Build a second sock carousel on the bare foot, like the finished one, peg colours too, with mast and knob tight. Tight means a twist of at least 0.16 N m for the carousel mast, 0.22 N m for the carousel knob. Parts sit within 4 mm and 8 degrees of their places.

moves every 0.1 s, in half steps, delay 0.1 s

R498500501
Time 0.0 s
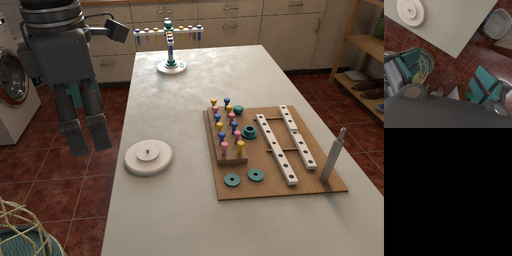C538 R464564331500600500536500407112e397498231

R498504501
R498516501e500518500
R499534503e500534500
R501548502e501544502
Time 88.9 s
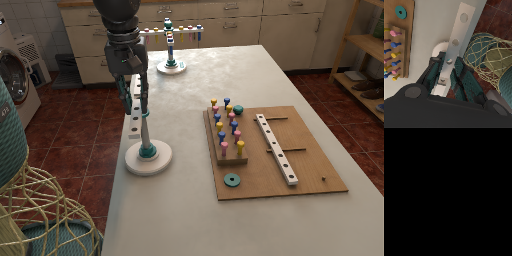C538 R468589385500600500401500489024e423459300

R498508501
R500510500
R500508500
R500508500
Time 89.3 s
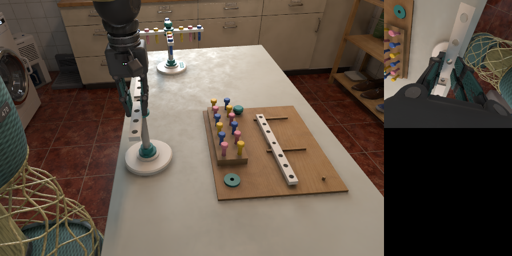C538 R468591385500600500401500490024e424459301

R500510500
R500510500
R501508502e506504503
R500498500e499500503
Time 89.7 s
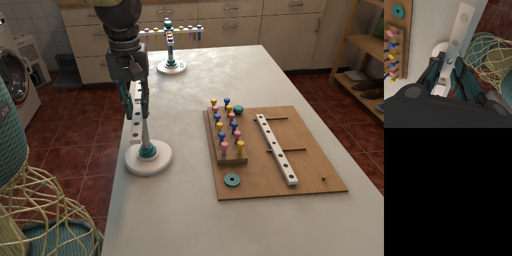C538 R468593385500600500401500490024e425460301

hold
R498496501
hold
hold
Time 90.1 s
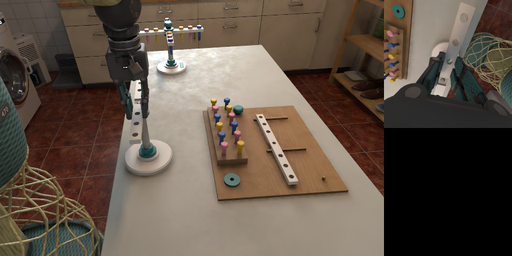C538 R468593385500600500401500490024e425459302

hold
hold
R498496501
hold
R501496502
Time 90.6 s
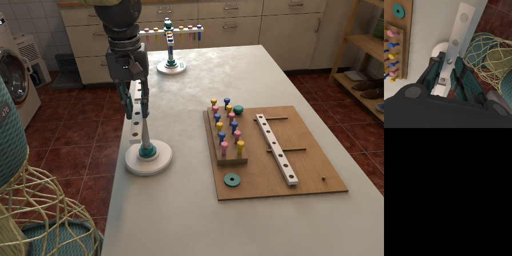C538 R468592385500600500401500490024e424459302

hold
R501504502
R500510500
R500512500
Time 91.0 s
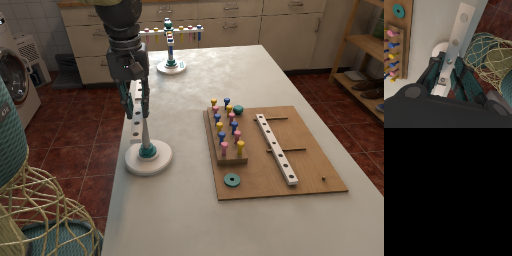C538 R468593385500600501401500489024e425460302

R500500500
hold
R499498503
hold
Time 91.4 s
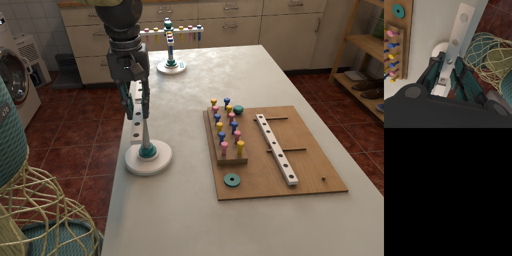C538 R468593385500600500401500490024e425459302

hold
hold
hold
R500496500
hold
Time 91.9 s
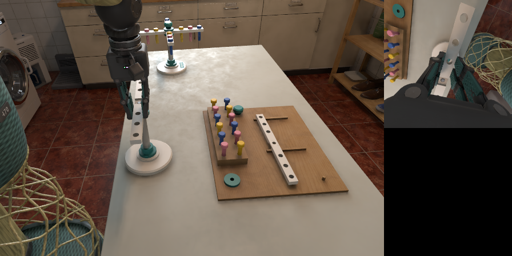C538 R468593385500600500401500489024e425459302

hold
hold
R500504500
R497510499
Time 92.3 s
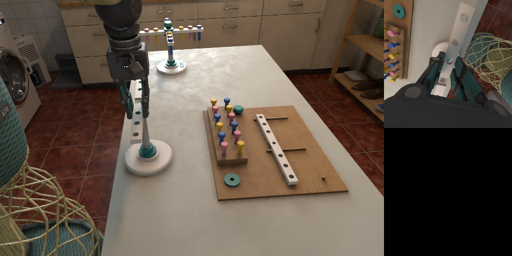C538 R468593385500600500401500490024e425459302

R498512501
R501510502
R500510500
R500510500
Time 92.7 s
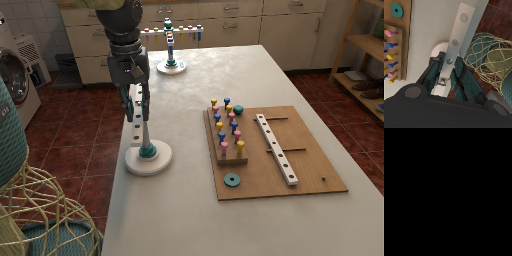C538 R468595385500600500401500490024e426460304

R500510500
R500510500
R500510500e506504503
R500508500e506504503
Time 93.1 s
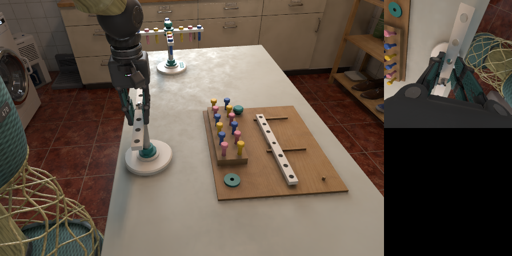C538 R468598385500600500401500489024e427460305

Re504502502
R500500500
hold
hold
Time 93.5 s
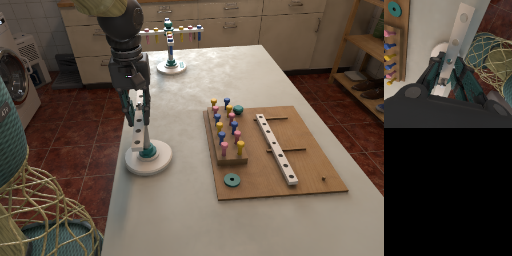C538 R468598385500600500401500489024e427460305

hold
hold
hold
R498500501500500500512
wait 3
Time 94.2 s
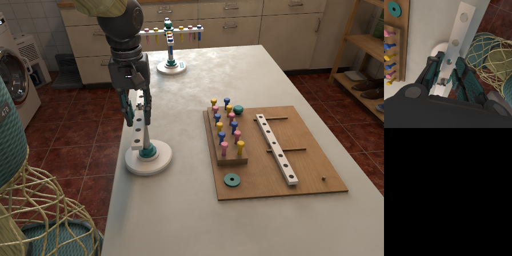C538 R468598385500600500401500489036e427460305

R500492500
R500472500
R503454501
R513446502e481494479
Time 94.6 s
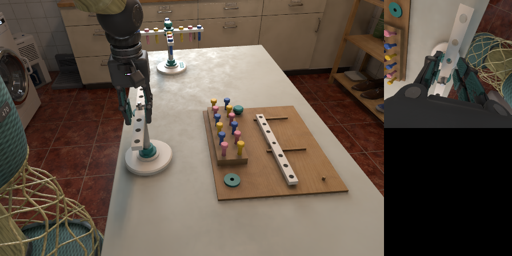C538 R468595385500600500401500490036e425459304

R530454503e496504481
R559478505e521514497
R583502507e544526512
R598522510e560536523
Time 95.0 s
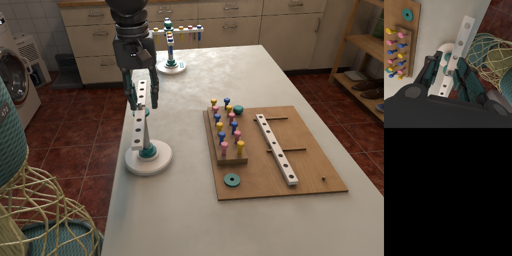C538 R478586386500600501401500489036e428461301

R601534511e567542528
R603540510499500498500e568546530
R600544509e565548529
R600548509e564552530
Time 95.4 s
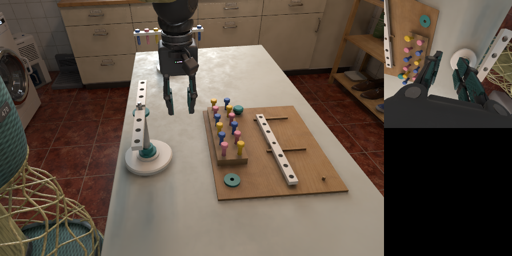C538 R497593388499600500401499489036e439469306

R600548509e561554529
R600546509e561556529
R600546509e558558529
R600548509e558564531
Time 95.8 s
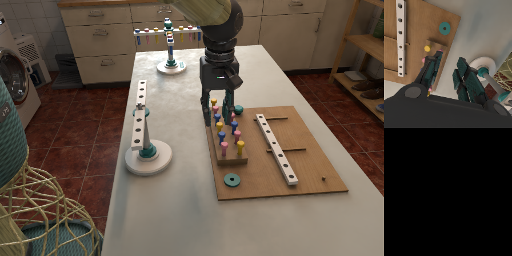C538 R522604390499600500401499489036e457485313

R600548509e556568532
R598548510e551568533
R594548510e550572534
R588550509e545572534
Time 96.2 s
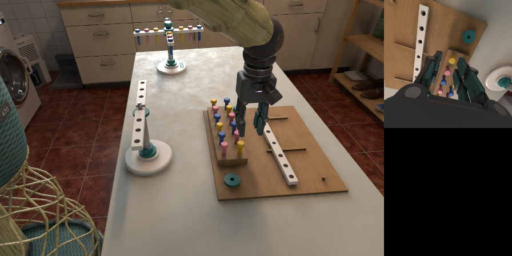C538 R543614391499600500401499489036e469500320

R577550506e539566531
R563550505e532560528
R548544507e526552524
R531536505e519540517
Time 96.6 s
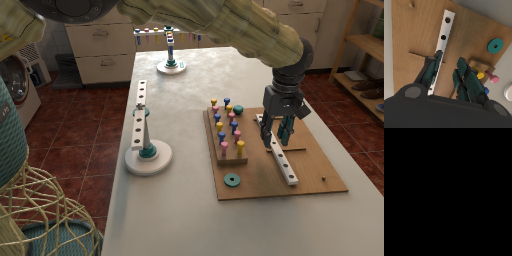C538 R559625392499600500401499489036e476514326

R518528503
R510520501
R504512500
R500506500
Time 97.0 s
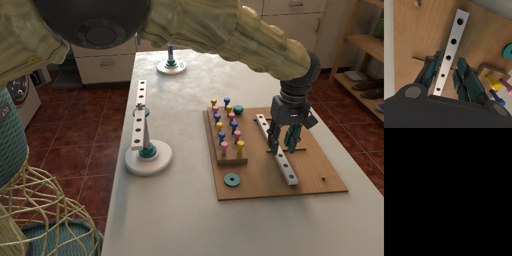C538 R563631393500600500401500489036e478519328

R498504501
hold
hold
hold
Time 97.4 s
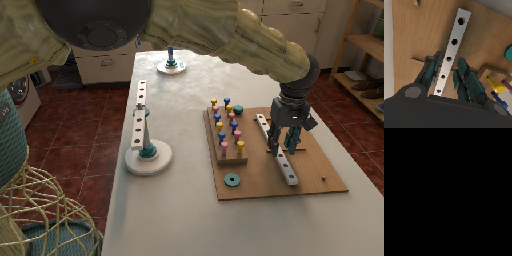C538 R563632393500600500401500489036e478519328

R498508501
R499518503
R499524503
R498520501
R500510500
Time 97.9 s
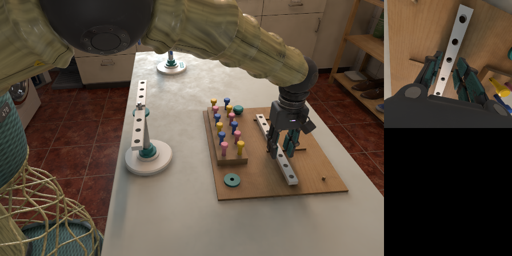C538 R563636393500600500401500489036e479521329

R500502500
hold
R500500500500500500464
hold
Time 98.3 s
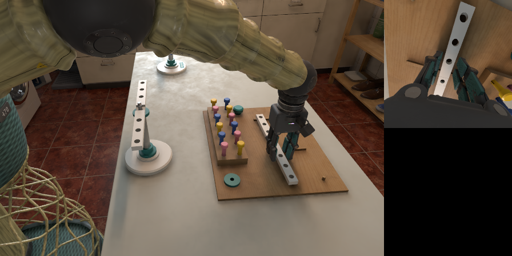C538 R563637393500600500401500489036e479521329

hold
hold
hold
hold
R498478501
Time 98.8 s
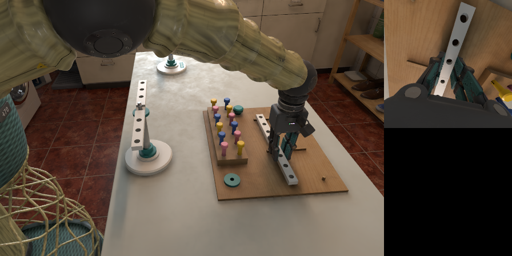C538 R563637393500600500401500489024e479521329

R498454501e492478491
R498430501e488468488
R497418499e482460489
R485418502500496500500e479452487
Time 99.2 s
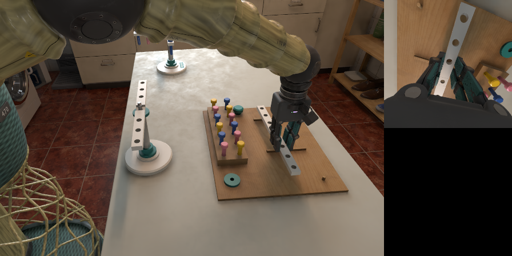C538 R563623393500600500401500489024e476514327

R469426502498490501500e476450482
R457432502500478500500e473450474
R451440503501468502500e475456468
R451450503499464503500e477464469
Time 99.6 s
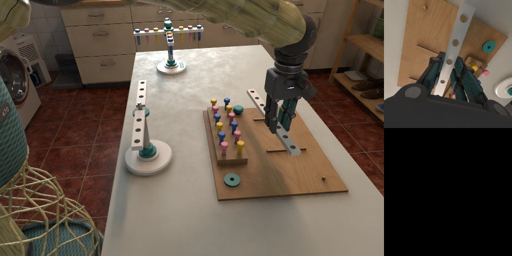C538 R554608394501600500403501474024e470503322

R453456502498462501500e479468468
R453456502500462500500
R451456503501462502500
R451458503499462503500
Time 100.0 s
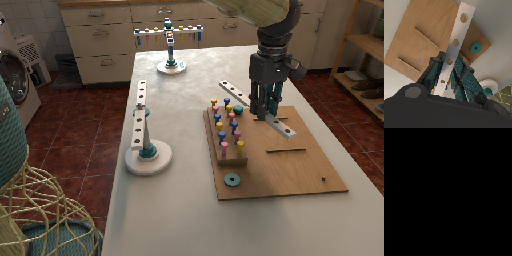C538 R545600394501600500413501450024e466497316

R453458502499462503500
R452460505501462502500e481482467
R448462502500462500500e482484464
R445466502500462500500e481484467
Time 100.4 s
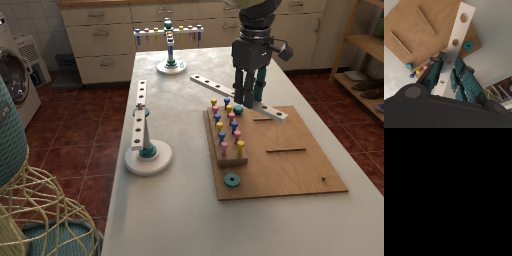C538 R534591395500600500431500427024e461492310

R444470503501462502500e482484469
R441476506499464503500e484488472
R440480505498464501500e484490472
R439484503500462500500e486492471
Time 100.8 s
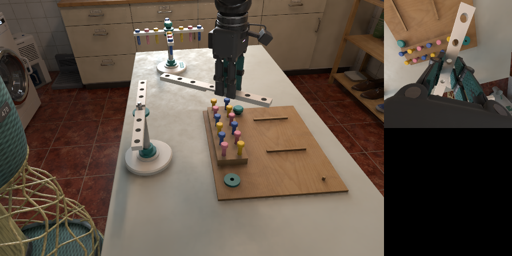C538 R520585395501600500458500409024e456487301

R438486504501462502500e486492471
R437490502499464503500e488494475
R433494504499462503500e488496475
R430496506501464502500e488494475
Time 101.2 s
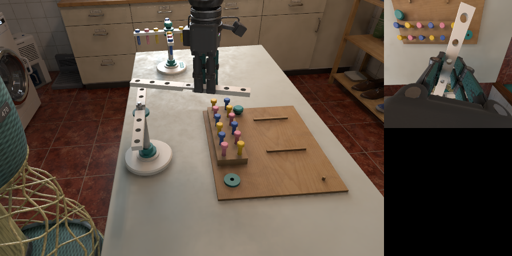C538 R508583396500600500482500402024e454486297

R426500504500470500500e487494478
R423504503500474500500e487494482
R424510505499480503500e487494486
R431512505499486503500e491494492
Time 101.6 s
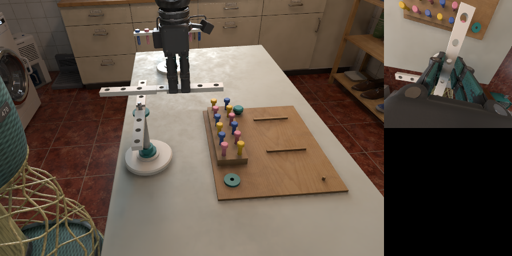C538 R489583397501600500506500400024e450484291

R440516505501492502500e493494495
R455516503501496502500e496496498
R469518502e501498502
R482516501e502502503
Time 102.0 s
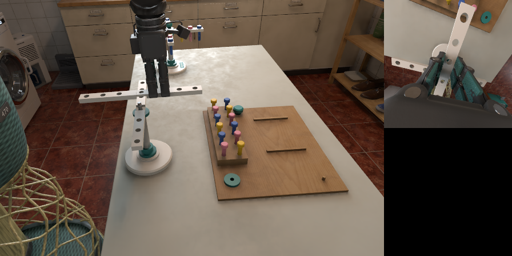C538 R479587398500600500511500401024e448483291

R491512501e502502503
Re503502501
R500502500
hold
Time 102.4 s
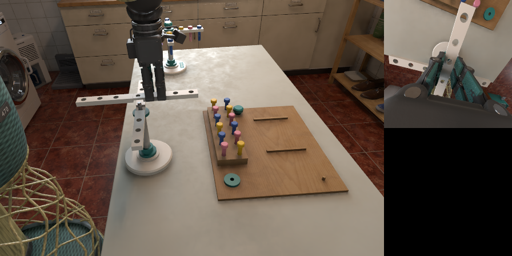C538 R478589398500600500510500401024e449483291

hold
hold
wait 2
R498502501
R498506501
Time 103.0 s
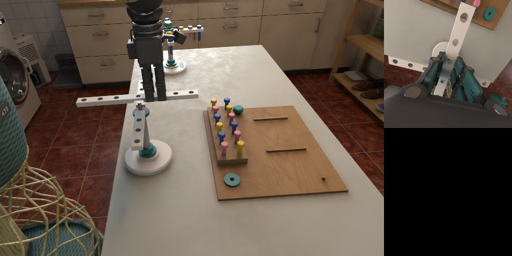C538 R478589398500600500510500401024e449483291

R501508502
R501508502500498500500
R500510500
R498510501
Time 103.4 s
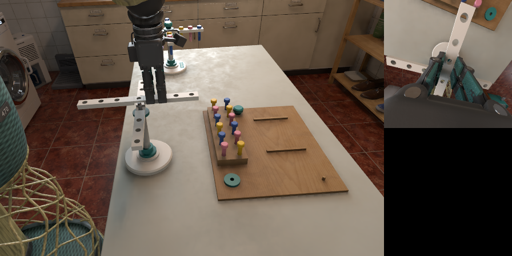C538 R478591398500600500511500401024e450483292

R498508501
R500508500
R500510500
R500510500
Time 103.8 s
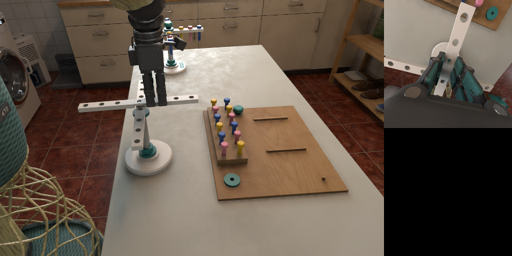C538 R478594398500600500511500401024e450484293

R500510500e505508501
R498510501e505508501
R498510501e504504502
R500510500e504504502
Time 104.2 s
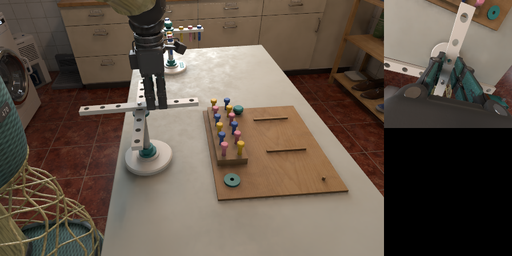C538 R478596398500600500511500401024e451485293

R500510500e504504502
R500510500e504504502
R500508500e504502502
Re504502502
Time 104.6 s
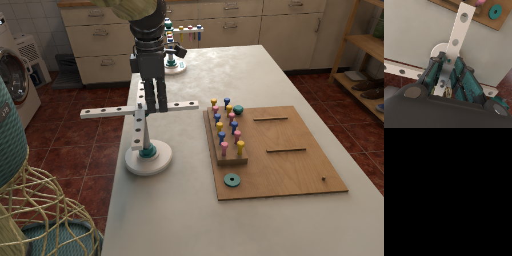C538 R478598398500600500511500401024e452486293

R500498500
hold
hold
R498500501
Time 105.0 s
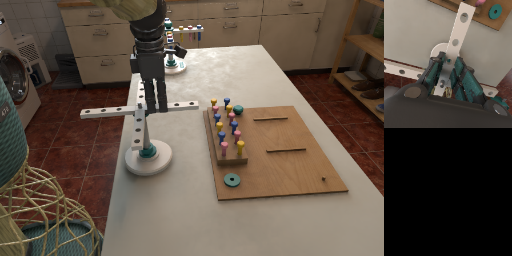C538 R478598398500600500511500401024e452486293

hold
hold
R500500500500500500512
hold
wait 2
